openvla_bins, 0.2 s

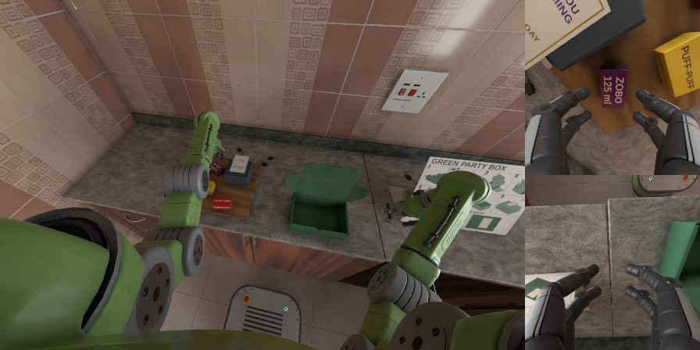R 499 158 647, 3 50 86, -98 -16 12, 35, tips 18 -26 147, 18 25 147, -18 26 146, -18 -25 146. L -247 -72 890, -13 52 84, -63 61 -48, 63, tips 19 40 147, 18 -39 147, -18 -39 146, -18 39 147. Base. Head 12 52. Camera 1632, 0 -61 -79

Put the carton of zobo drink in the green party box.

128 128 128 128 128 128 72 128 128 128 128 128 128 128 128 128 128 128 128 128 141 144 128 128 128 128 128 128 128 128 128 128 128 128 128 128 128 128 128 128 128 128 128
